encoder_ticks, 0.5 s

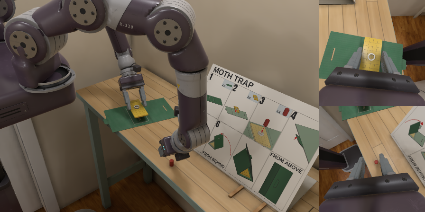R joints 49 62 27 85 52 43 8, 336 -326 76, 18 61 -77, 95 -30 -2, 44. L joints -10 69 30 66 66 44 22, 422 -19 51, -18 -61 -77, -96 29 0, 55. Torso joints 902. Base. Camera -108 -844 695, 51 66 -55, 78 -62 -1
2609,2757,2358,3017,2640,2535,2137,44,1935,2831,2387,2796,2804,2547,2303,55,902,0,0,2048

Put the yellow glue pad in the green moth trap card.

2609,2757,2358,3017,2640,2535,2137,44,1946,2872,2377,2762,2796,2557,2297,47,902,0,0,2048
